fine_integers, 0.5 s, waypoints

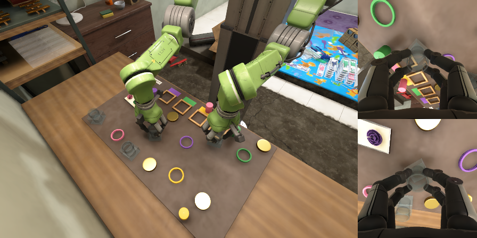R 521 -37 69, 0 0 -100, -26 97 0, 19, tips 19 -17 146, 18 18 146, -18 20 146, -18 -19 146. L 399 175 102, -5 -5 -100, 88 -48 -2, 22, tips 19 19 146, 18 -19 146, -18 -18 146, -18 20 146. Base. Camera 697 276 606, -42 -40 -81, -66 75 -3
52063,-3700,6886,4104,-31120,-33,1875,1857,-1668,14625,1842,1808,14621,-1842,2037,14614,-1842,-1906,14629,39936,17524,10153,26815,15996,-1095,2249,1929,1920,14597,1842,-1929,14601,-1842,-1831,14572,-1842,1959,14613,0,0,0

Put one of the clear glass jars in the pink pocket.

52071,-3702,6966,4102,-31144,87,424,1792,-669,14227,1842,215,14026,-1842,446,14027,-1842,-216,14030,33675,15250,9213,28661,11386,-1925,864,1878,859,14218,1842,-368,14030,-1842,-410,14025,-1842,417,14051,77,-9,2
